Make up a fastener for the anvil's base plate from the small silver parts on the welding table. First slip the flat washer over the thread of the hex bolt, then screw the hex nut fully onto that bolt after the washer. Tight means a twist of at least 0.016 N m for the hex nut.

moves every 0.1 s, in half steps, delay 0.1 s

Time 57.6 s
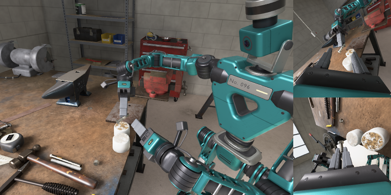C527 R484597394504564424496576564010e519566499 L499592371451506587561574529057e594614328

L438534533484496533495
L436534534484496533500
L438534533486496532500
L452526526488496525500
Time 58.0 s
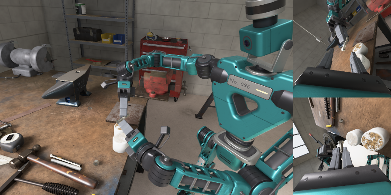C527 R484597394504565424496576564010e519566499 L485599379448502585540589522052e586611337

L468516517491498516500
L484508509494498509500
hold
hold
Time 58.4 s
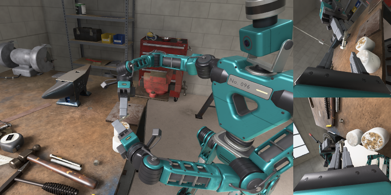C527 R484597394504564424496576564010e519566499 L481602382447502585532593518052e583609340

hold
L486502519503500501483
L473502535504500502478
L473500538
